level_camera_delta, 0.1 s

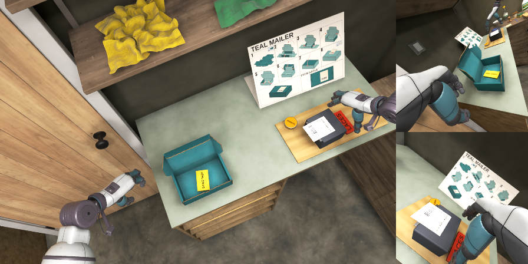R 423 1078 541, -1 100 1, -49 -1 87, 119, tips 21 -13 152, 30 129 154, 5 129 154. L -387 1023 258, 6 99 12, -50 14 -86, 45, tips 21 -25 153, 30 -91 154, 6 -91 154. Base. Camera 1200, -13 90 42, 99 15 0

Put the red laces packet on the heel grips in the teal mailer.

R531508514500509500500t500500500i500499500m500500500 L500501500500500500501t500500500i500500500m500501500 B500500500
